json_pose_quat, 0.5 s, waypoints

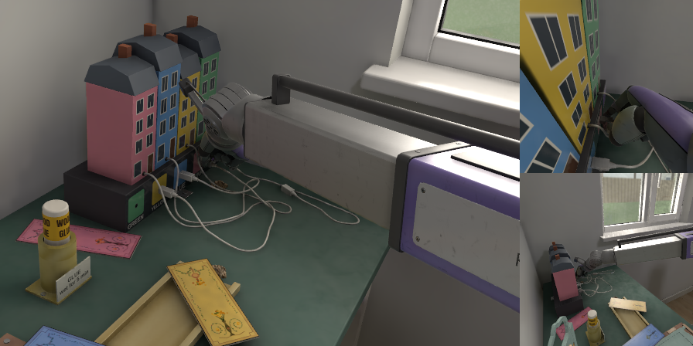R 811 -459 43, 57 0 -82, -10 -99 -7, 0, tips 10 50 117, 15 69 123, 6 33 70, -8 29 64, -17 31 57. Base. Camera 268 383 551, 40 -79 -46, -86 -50 11
{"arm": {"position": [0.811, -0.459, 0.043], "rotation": [0.018, -0.953, 0.058, -0.298], "gripper": 0.000, "thumb": [0.010, 0.050, 0.117], "index": [0.015, 0.069, 0.123], "middle": [0.006, 0.033, 0.070], "ring": [-0.008, 0.029, 0.064], "little": [-0.017, 0.031, 0.057]}, "base": [0.000, 0.000, 0.000]}

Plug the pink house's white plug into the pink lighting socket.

{"arm": {"position": [0.808, -0.460, 0.042], "rotation": [0.023, -0.953, 0.055, -0.298], "thumb": [0.018, 0.066, 0.110], "index": [0.020, 0.035, 0.113], "middle": [0.007, 0.032, 0.071], "ring": [-0.008, 0.029, 0.063], "little": [-0.016, 0.031, 0.057]}}
